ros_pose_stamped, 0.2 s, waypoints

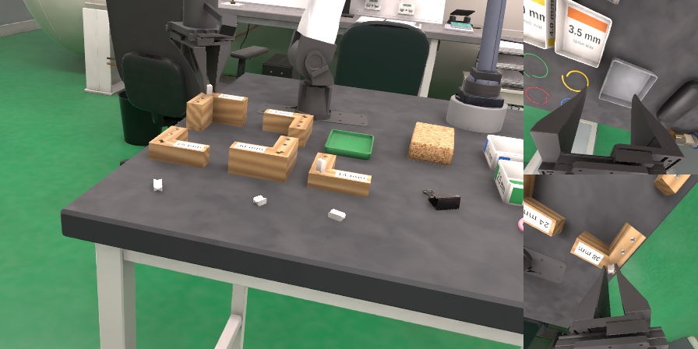R 159 -474 58, -1 0 -100, 64 -77 0, 16. L 395 294 109, 2 -1 -100, -5 100 -1, 75. Camera 1014 -281 287, -91 -10 -40, -14 99 8
right_pose: {position: {x: 0.1588, y: -0.4737, z: 0.0577}, orientation: {x: 0.941, y: 0.337, z: -0.004, w: 0.000}}
right_gripper: {position: 0.0159}
left_pose: {position: {x: 0.3947, y: 0.2942, z: 0.1089}, orientation: {x: -0.026, y: 1.000, z: -0.007, w: 0.009}}
left_gripper: {position: 0.0750}

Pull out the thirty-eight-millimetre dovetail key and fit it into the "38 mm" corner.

right_pose: {position: {x: 0.1583, y: -0.4717, z: 0.0602}, orientation: {x: 0.941, y: 0.337, z: -0.004, w: 0.001}}
left_pose: {position: {x: 0.3947, y: 0.2941, z: 0.1089}, orientation: {x: -0.026, y: 1.000, z: -0.007, w: 0.009}}
